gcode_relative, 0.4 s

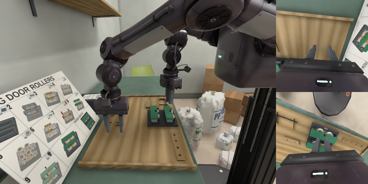R 358 -10 929, 0 0 -100, -44 90 0, 15. L 585 186 904, 0 0 -100, 100 0 0, 40. Base. Camera 459 624 1221, 7 -93 -36, -100 -7 -4

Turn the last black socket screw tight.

T1 G91 G1 X24.3 Y-81.5 Z20.2 A0.0 B-0.1 C-0.1 S54.7
T2 G91 G1 X0.0 Y-0.5 Z0.1
